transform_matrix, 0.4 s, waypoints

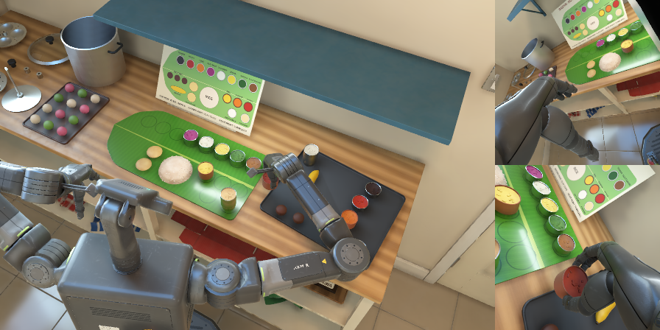R 505 -317 99, 1 0 -100, 96 29 1, 49, tips 16 14 124, 23 77 125, 6 78 126, -10 43 56, -22 42 51. L 224 157 325, 0 0 -100, -100 0 0, 96, tips 15 12 123, 21 -106 124, 4 -106 125, -13 -107 122, -28 -104 102. Base. Camera -357 -304 1307, 60 5 -80, 11 -99 3
right matrix: -0.290 0.957 0.010 0.505 0.957 0.290 -0.001 -0.317 -0.004 0.009 -1.000 0.099; gripper: 0.049; thumb: 0.016 0.014 0.124; index: 0.023 0.077 0.125; middle: 0.006 0.078 0.126; ring: -0.010 0.043 0.056; little: -0.022 0.042 0.051
left matrix: 0.001 -1.000 -0.001 0.224 -1.000 -0.001 0.001 0.157 -0.001 0.001 -1.000 0.325; gripper: 0.096; thumb: 0.015 0.012 0.123; index: 0.021 -0.106 0.124; middle: 0.004 -0.106 0.125; ring: -0.013 -0.107 0.122; little: -0.028 -0.104 0.102
base: 0.000 0.000 0.000

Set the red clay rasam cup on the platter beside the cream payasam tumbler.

right matrix: -0.444 0.896 0.008 0.501 0.896 0.444 0.007 -0.228 0.003 0.010 -1.000 0.078; gripper: 0.034; thumb: 0.016 0.029 0.122; index: 0.023 0.069 0.124; middle: 0.007 0.069 0.123; little: -0.021 0.042 0.051
left matrix: 0.001 -1.000 -0.001 0.224 -1.000 -0.001 0.000 0.157 -0.001 0.001 -1.000 0.324
